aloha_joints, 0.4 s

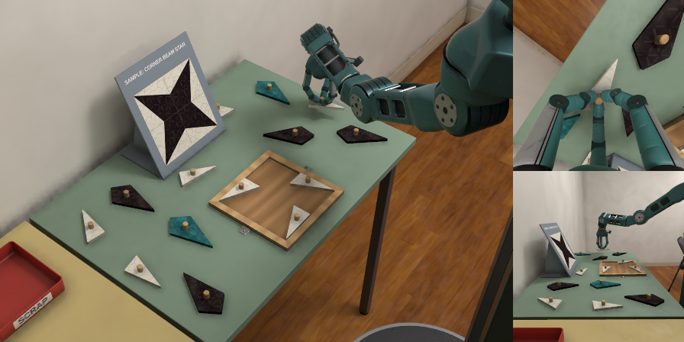R joints 47 49 48 -32 -73 -125, 444 -466 59, 1 0 -100, 16 99 0, 7, tips 0 -12 152, 11 6 152, -10 6 152. Torso joints 652. Base. Camera 134 1075 1290, 22 -68 -69, -95 -31 0
[0.815, 0.861, 0.842, -0.558, -1.280, -2.173, 0.05, 0.000, -0.012, 0.152, 0.011, 0.006, 0.152, -0.010, 0.006, 0.152, 0.652, 0.000, 0.000, 0.000]

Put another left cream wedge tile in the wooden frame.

[0.814, 0.859, 0.858, -0.555, -1.296, -2.182, 0.00, 0.000, -0.002, 0.147, -0.001, -0.001, 0.145, 0.001, -0.001, 0.145, 0.652, 0.000, 0.000, 0.000]
